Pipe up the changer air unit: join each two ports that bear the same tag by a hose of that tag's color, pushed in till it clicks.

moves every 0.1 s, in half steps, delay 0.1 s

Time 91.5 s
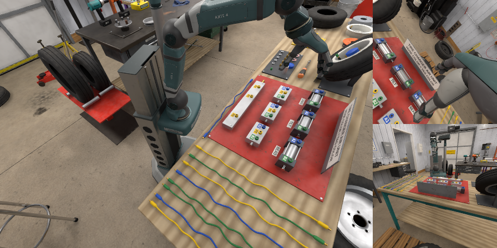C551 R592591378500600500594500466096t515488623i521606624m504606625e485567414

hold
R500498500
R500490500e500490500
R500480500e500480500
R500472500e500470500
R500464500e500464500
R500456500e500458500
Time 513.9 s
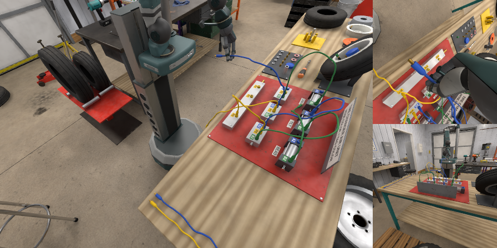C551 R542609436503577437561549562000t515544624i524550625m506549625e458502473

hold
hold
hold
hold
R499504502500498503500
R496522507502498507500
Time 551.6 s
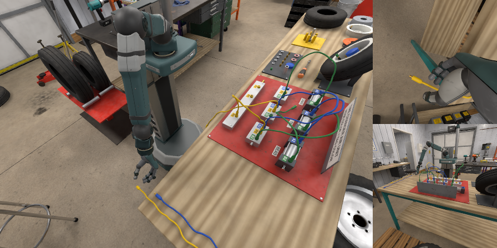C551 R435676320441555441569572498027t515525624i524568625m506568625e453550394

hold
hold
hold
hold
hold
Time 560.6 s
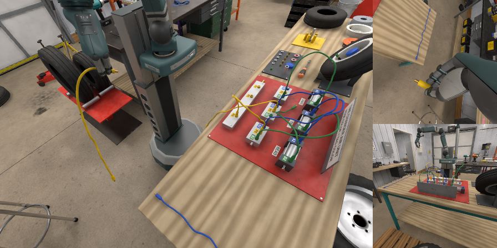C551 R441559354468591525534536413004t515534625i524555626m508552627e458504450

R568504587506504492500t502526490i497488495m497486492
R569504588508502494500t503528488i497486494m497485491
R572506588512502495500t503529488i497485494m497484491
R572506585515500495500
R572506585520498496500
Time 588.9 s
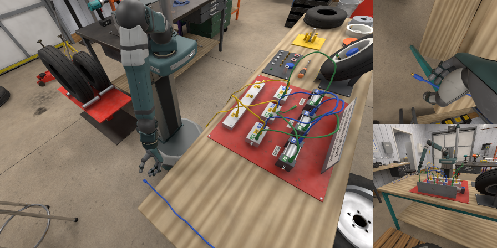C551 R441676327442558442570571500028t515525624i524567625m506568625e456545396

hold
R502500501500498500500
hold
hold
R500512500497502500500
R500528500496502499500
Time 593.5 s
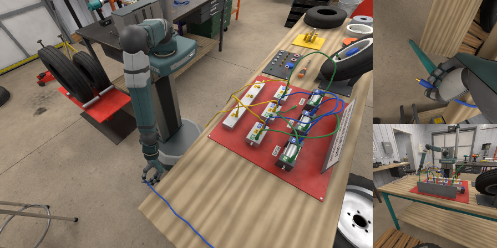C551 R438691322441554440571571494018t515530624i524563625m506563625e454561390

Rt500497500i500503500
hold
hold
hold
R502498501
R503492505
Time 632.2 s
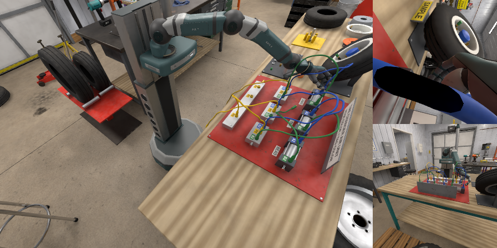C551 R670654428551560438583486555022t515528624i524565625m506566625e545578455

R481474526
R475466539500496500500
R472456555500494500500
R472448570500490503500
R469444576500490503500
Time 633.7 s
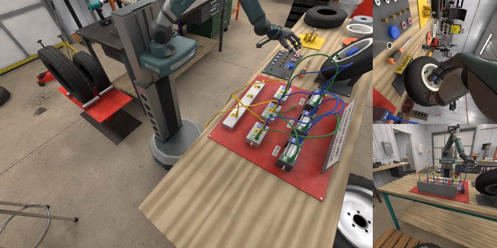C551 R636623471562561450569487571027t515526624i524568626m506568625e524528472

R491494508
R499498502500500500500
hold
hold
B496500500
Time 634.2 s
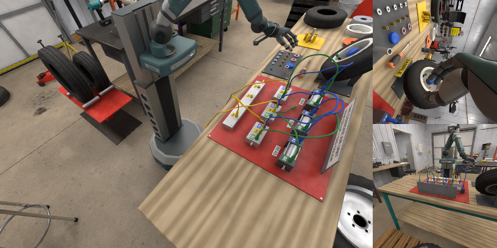C551 R633622473563561451568487572027t515526624i524568626m506568625e522526473

B485500500
R497500500 B470500500
B456500500
B446500500
B442500500
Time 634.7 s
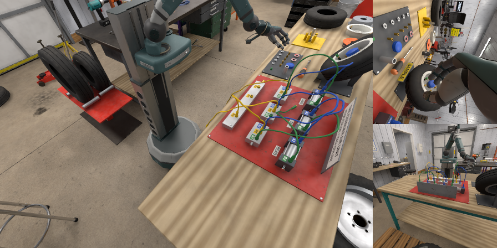C551 R622622482563561451568487572027t515526624i524568626m506568625e513526480

B443500500
B450500500
B461500500
B476500500
hold
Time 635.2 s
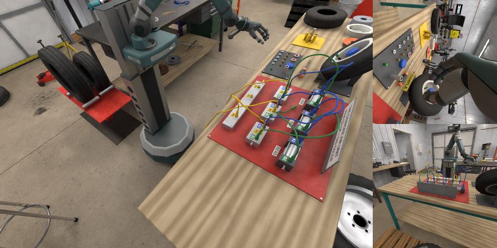C551 R602621499563560451568487572027t515526624i524568626m506568625e492526498

hold
hold
hold
hold
hold
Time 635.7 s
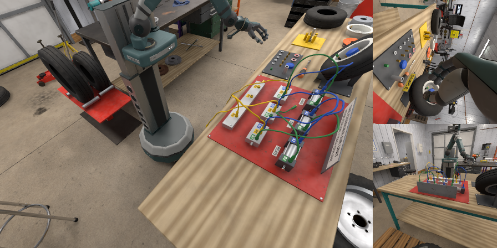C551 R602622499563561451568487572027t515526624i524568626m506568625e491526499

hold
R481512489500502503500
R459524478499502504500
R438538465496504507500
R426548458497506510500
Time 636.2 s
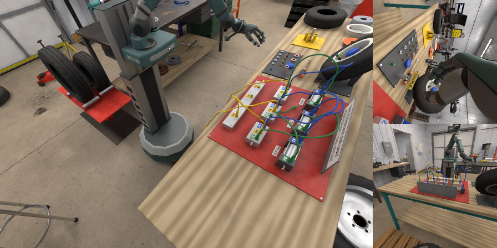C551 R596625496561562450570489571027t515526624i524568626m506568625e490525498

R417554456498508512500
R417554453498508512500
R415554451498508512500
R417552450498508512500
R417552453498510512500
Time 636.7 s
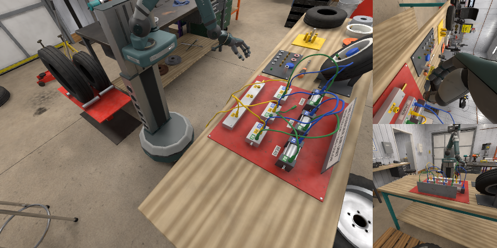C551 R574639484551566445575497566027t515526624i524568626m506568625e488524494

R418554451498510512500
R418556451498510512500
R418556451498510512500
R421564454500512513500
R430572459501510511500
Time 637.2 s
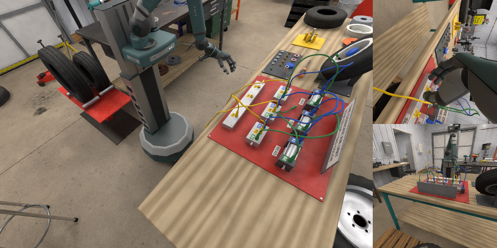C551 R552654472539570440580506560027t515526624i524568626m506568625e490526488

R445578466501508508500
R458584475500506506500
R473586482499504504500
R483588489
R492590494502502501500
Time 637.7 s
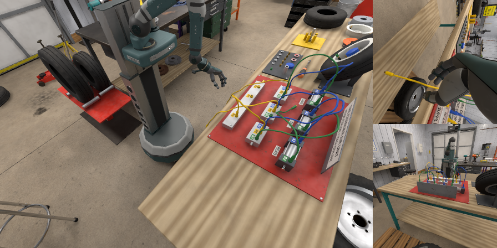C551 R540676465531572438583511554027t515526624i524568626m506568625e501542481

R498588499
R500582500500500500500
R499572502
R499554502
R500538503
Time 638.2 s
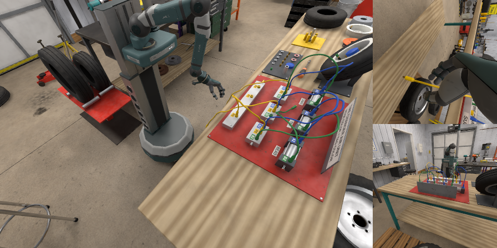C551 R539697465530572438583511554027t515526624i524568626m506568625e511564478

R500520503
hold
hold
R500498500
R500500500
R506510500498498499500
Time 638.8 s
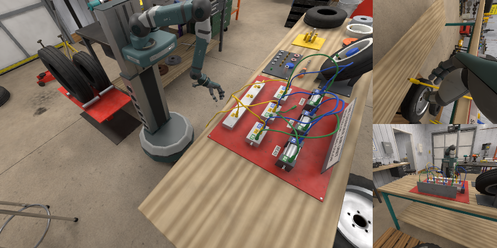C551 R540701465530572438583511554027t515526624i524568626m506568625e512569478

R510522501497496497500
R516536500494494498500
R520544498493494496500
R521548500492494494500
R521546500492494494500
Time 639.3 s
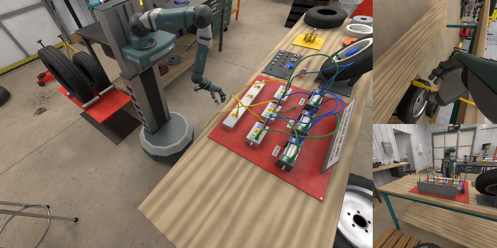C551 R543709465535568436582512557027t515526624i524568626m506568625e513577478

R521538494494496495500
R522526487495500496500
R518514482
R514508480500502500500
R510502485500504500500
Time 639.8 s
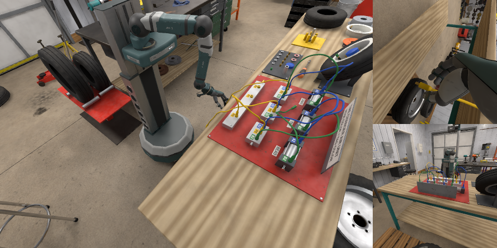C551 R549716462538564433581512557027t515526624i524568626m506568625e514588477

R508500488
hold
R501500498
Rt500505500i500494500m500495500
hold
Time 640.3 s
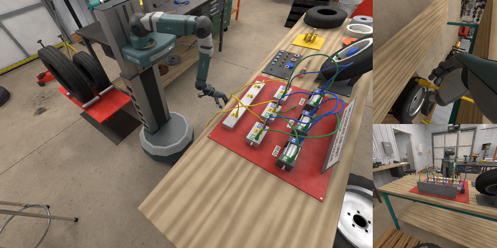C551 R550717460537564433582511556026t515526624i524567626m506568625e513588476

Rt500505500i500494500m500495500
Rt500504500i500494500m500495500
Rt500504500i500494500m500495500
Rt500504500i500494500m500495500
Rt500504500i500493500m500495500
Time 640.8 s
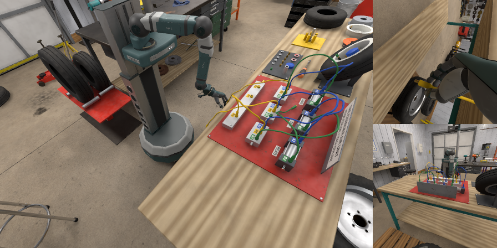C551 R550717460537564433582511556011t515533624i524558626m506559625e513588476

Rt500499500i499499499m500495500
Rm500495500
Ri499500499m500495500
Rm500495500
Rm500495500
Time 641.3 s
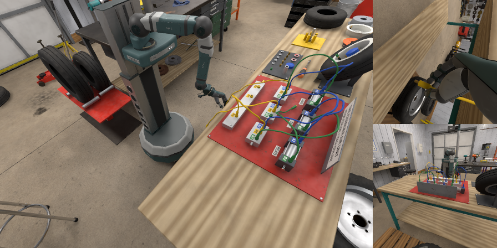C551 R550717460537564433582511556008t515531625i524557626m506552626e513588476

Rt500505499i500498499m500498499
Rt501510498i499496499m500497498
Rt501511498i499496499
hold
Rt501511497i499494498m499495497
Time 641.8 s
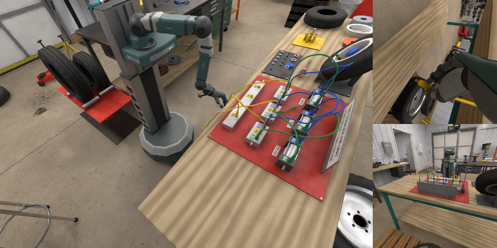C551 R550717460537564433582511556005t515533625i524556626m507551626e513588476

Rt501513496i499493498m499494497
Rt501514496m499493497
hold
Ri498493498
R500496500t502517495i498492497m499492496
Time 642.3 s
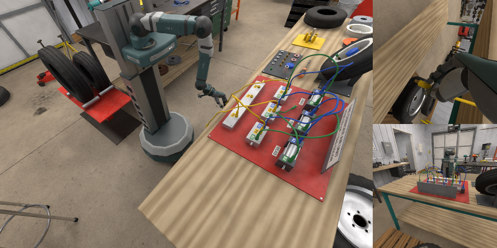C551 R550717460537564433582511556004t515533625i524555626m507550626e513588476

R500476500t502519493i498490496m499491495
R500452500t502520493m499490495
R499424502t502521493i498490496
R497406500
R497396500t502523492i497489496m497489495
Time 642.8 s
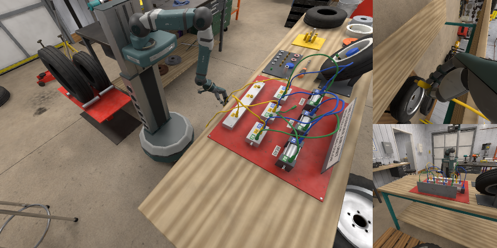C551 R550704460537564433582511556004t515533625i524554626m509550626e513579476

R498394499t502525491m496488494
R498394499i497488496
R498396499i497488495
R498396499
R500396497
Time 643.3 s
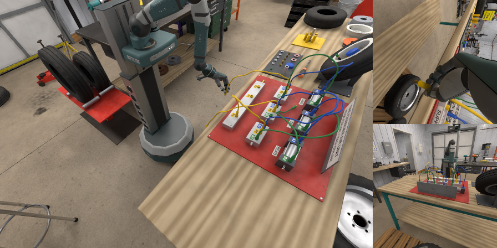C551 R550677460537564433582511556003t515533625i524554626m508550626e506551478

R506396492498500499500
R516398487497500497500
R528404479495500493500
R537410471494502492500
R551420462491502489500
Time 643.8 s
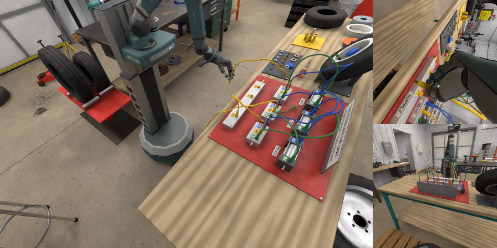C551 R554650458539561432582510556003t515533625i524554626m508550626e490528481

R562432455489502488500
R571450448490502487500
R575470440491504489500
R572506438494504492500
R565538440497506495500
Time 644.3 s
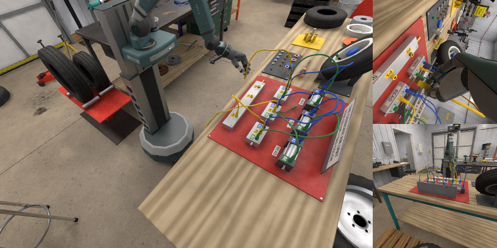C551 R571636444543552426584507553003t515533625i524554626m508550626e486525479

R549558455
R533566470498502499500
R515562486
R504554495500500500500
R500540500
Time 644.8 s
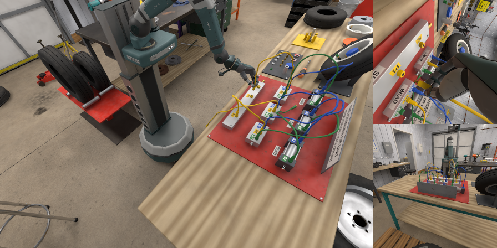C551 R581651435541550424586506551003t515533625i524554626m508550626e498540472

R499528502
R499514502
hold
hold
hold
R502502501502500504500
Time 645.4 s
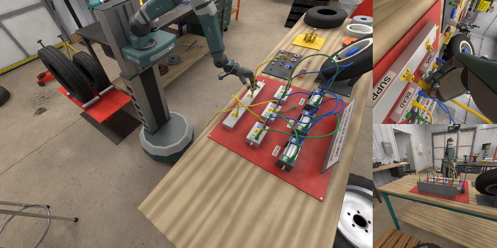C551 R581656435541550424586506551003t515533625i524554626m508550626e500545471

R504506501503500505500
R504506501503500505500
R500506500
R500508500
R500510500
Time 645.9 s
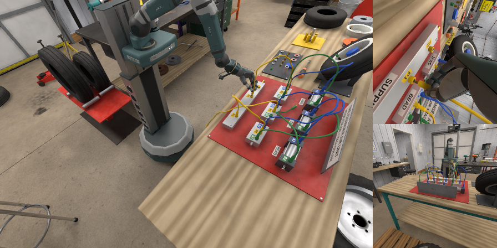C551 R581658435539553425586508551003t515533625i524554626m508550626e501545471

R500508500
hold
hold
hold
R500506500t503530488i497486494m496486492
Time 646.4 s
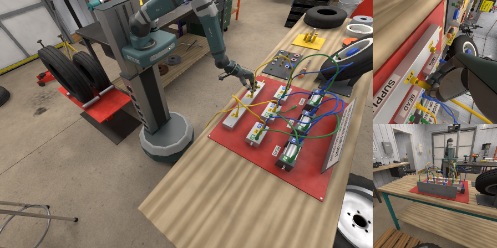C551 R581659435539553425586508551003t515533625i524554626m508550626e501546471

R500510500t503531487m496485492
R500516500t503532487i496486494
R500520500
R497526500
R500532500
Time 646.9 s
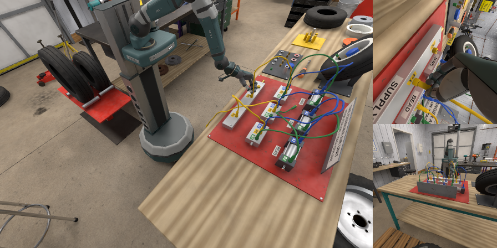C551 R581661435540552425586507551003t514533625i524552625m507548626e502548471

R500532500
R498532499
R498534499
hold
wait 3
R498518499t506532488
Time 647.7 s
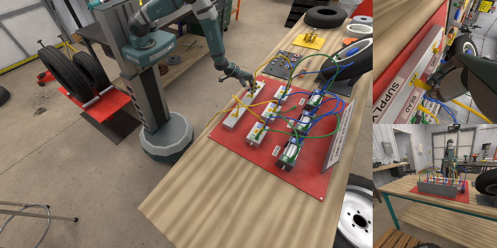C551 R581662435541551424586507551002t512532625i524551625m507548625e503549471

R498504499t506531488i497489495m498488493
R498498499t506530489
R498494499t505529490i497489496m498489494
hold
Rt504528490
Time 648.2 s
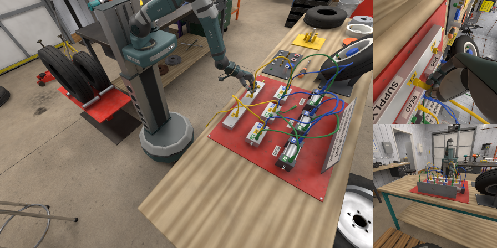C551 R581661435539553425586508551002t513533625i524553626m507548626e502547471

hold
hold
hold
hold
hold
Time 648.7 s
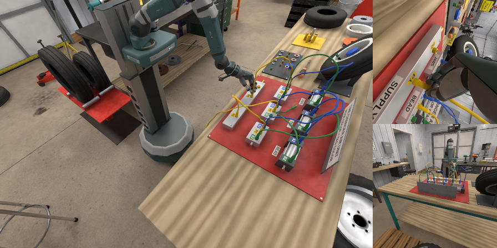C551 R581661435539553425586508551003t514533626i524553626m508548626e502547471

Rt504527490
Rt503520493i498493497m498494496
Rt502506497i500505499m499506498
Rt501497498i501511499m499516499
Rt501495499i500512500m499517500
Rt500494500i499510500
Rt500496500i499504500m499504500
Rt500499500
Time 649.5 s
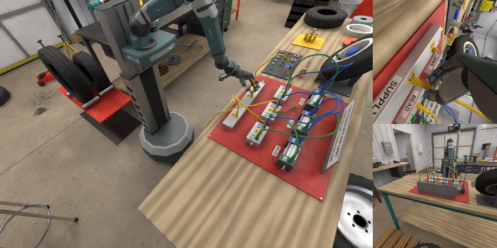C551 R581660435539553425586508551021t515529624i524565626m507565625e502547471

Ri500499500
hold
R499498502t500498500i500502500m500502500
R492492512500498500500
R486482522
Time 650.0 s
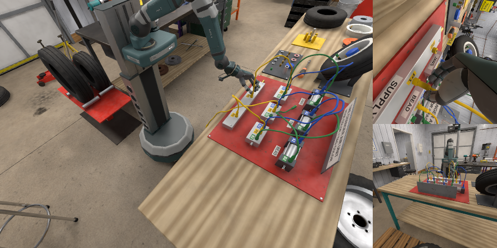C551 R581660435539553425586508551023t515528624i524566625m506566625e502547471

R473466532500496500500
R460450534500496500500
R445434527
R436422516500500500500
R430416511500502500500
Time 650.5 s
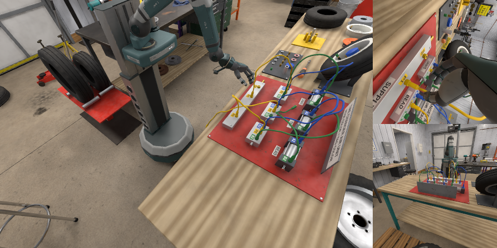C551 R573650443542553426584508553027t515526624i524568625m506568625e495535475

R427418509
R426438503500504503500
R424466493503508505500
R422508481507512511500
R420544471509514518500
